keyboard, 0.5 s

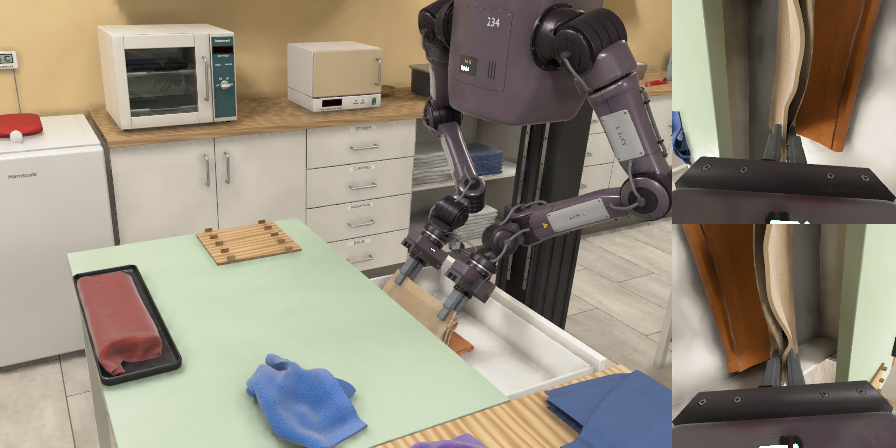R 179 725 1423, -56 78 -28, -70 -63 -35, 8. L 260 725 1259, -56 78 -28, 69 63 35, 7. Base. Camera 1482, 1 38 93, 100 -2 0

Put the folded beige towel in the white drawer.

R> d26 f31 w13 i4 l9 x1 L> d27 f31 w14 i5 l9 x2
